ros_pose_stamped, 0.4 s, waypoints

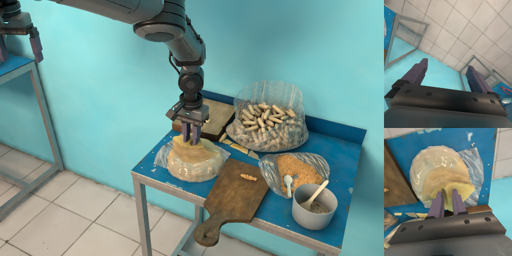R 484 -504 815, 0 0 -100, 40 92 0, 23. L 511 -9 1059, 0 0 -100, 0 100 0, 94. Base. Camera -400 -576 1470, 82 7 -57, 8 -100 0
right_pose: {position: {x: 0.4837, y: -0.5037, z: 0.8147}, orientation: {x: 0.202, y: 0.979, z: -0.001, w: 0.002}}
right_gripper: {position: 0.0230}
left_pose: {position: {x: 0.5111, y: -0.0088, z: 1.0592}, orientation: {x: 0.000, y: 1.000, z: -0.001, w: 0.001}}
left_gripper: {position: 0.0940}
base: {forward: 0.0000, left: 0.0000, turn_left: 0.000}

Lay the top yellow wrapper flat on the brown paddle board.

right_pose: {position: {x: 0.4813, y: -0.5091, z: 0.8141}, orientation: {x: 0.202, y: 0.979, z: 0.000, w: 0.001}}
right_gripper: {position: 0.0130}
left_pose: {position: {x: 0.5112, y: -0.0088, z: 1.0594}, orientation: {x: 0.000, y: 1.000, z: -0.001, w: 0.002}}
base: {forward: -0.0001, left: 0.0001, turn_left: 0.000}
